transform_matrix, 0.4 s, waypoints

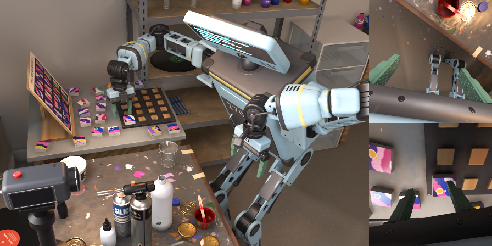R 407 -446 56, 2 12 -99, -99 13 -1, 60. L 324 218 212, 0 -2 -100, 0 -100 2, 110. Base. Camera 1082 816 1026, -52 -63 -58, -80 60 5
right matrix: -0.130 -0.991 0.021 0.407 -0.984 0.131 0.118 -0.446 -0.120 -0.005 -0.993 0.056; gripper: 0.060
left matrix: 1.000 0.000 -0.001 0.324 0.000 -1.000 -0.016 0.218 -0.001 0.016 -1.000 0.212; gripper: 0.110
base: 0.000 0.000 0.000

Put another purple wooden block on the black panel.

right matrix: 0.582 -0.813 -0.024 0.486 -0.812 -0.582 0.040 -0.499 -0.047 -0.004 -0.999 0.060
